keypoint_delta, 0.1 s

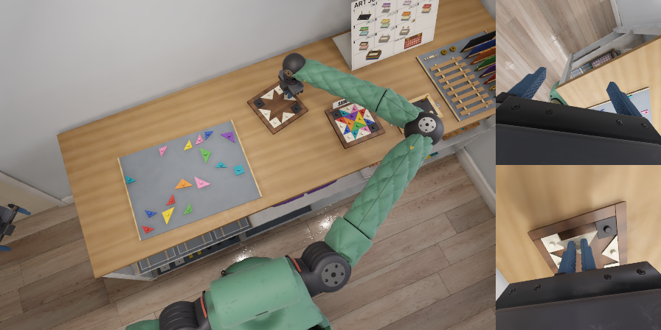R 163 1369 784, 0 100 0, 53 0 -85, 11. L -752 1177 182, 0 100 0, 34 0 94, 110. Camera 2222, -1 95 32, 100 1 0

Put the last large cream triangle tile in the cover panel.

R505506503505499493494500511 L500500500500500501500500501
